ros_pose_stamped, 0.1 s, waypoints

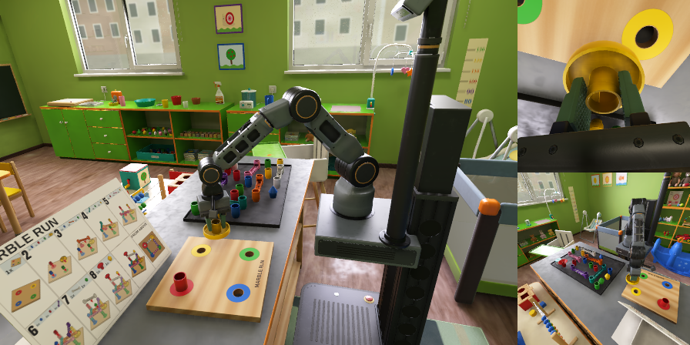R 498 241 93, 0 0 -100, 84 55 0, 33. Base. Camera 144 996 624, 24 -89 -40, -97 -24 -4
pose: {position: {x: 0.4978, y: 0.2409, z: 0.0929}, orientation: {x: -0.476, y: -0.880, z: 0.000, w: 0.002}}
gripper: {position: 0.0333}
base: {forward: 0.0000, left: 0.0000, turn_left: 0.000}

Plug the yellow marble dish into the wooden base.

pose: {position: {x: 0.5331, y: 0.3096, z: 0.0877}, orientation: {x: -0.179, y: -0.984, z: -0.002, w: 0.002}}
gripper: {position: 0.0000}
base: {forward: 0.0000, left: 0.0000, turn_left: -0.001}
